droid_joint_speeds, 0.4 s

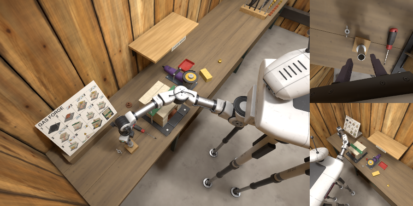R joints 2 102 -97 58 -76 91 50, 823 302 175, 0 -1 -100, 11 -99 1, 47. Torso joints 655. Base. Camera 513 629 1252, 19 -50 -85, -94 -34 -1

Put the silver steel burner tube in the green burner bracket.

[0.02, -0.12, -0.07, 0.07, -0.07, -0.14, 0.04, 0.57, 0.000, 0.000, 0.000, 0.000]
